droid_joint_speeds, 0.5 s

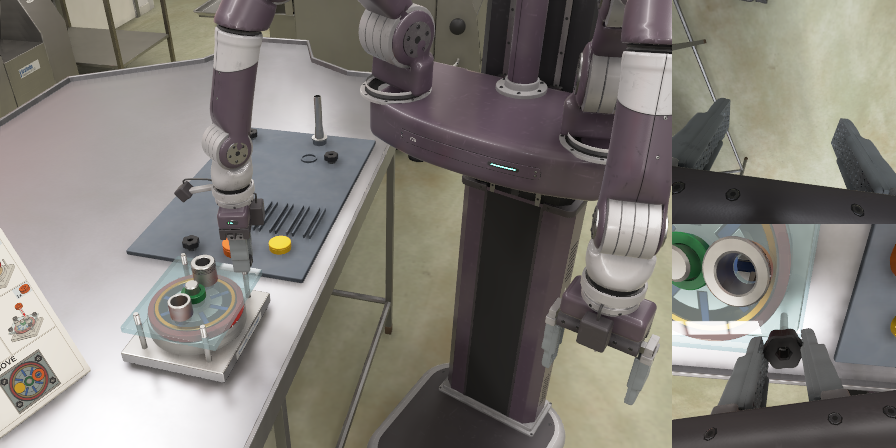R joints 17 31 42 92 0 14 -145, 392 -291 921, 0 0 -100, -79 -61 0, 32. L joints 21 26 27 108 0 19 -21, 377 311 993, 0 0 -100, 0 100 0, 94. Torso joints 828. Base. Camera 1026 430 1630, -64 -52 -56, -61 79 -3

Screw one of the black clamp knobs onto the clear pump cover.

[-0.01, 0.05, 0.01, -0.03, 0.00, -0.03, 0.01, 0.76, 0.00, 0.00, 0.00, 0.00, 0.00, 0.00, 0.00, 0.00, 0.000, 0.000, 0.000, 0.000]
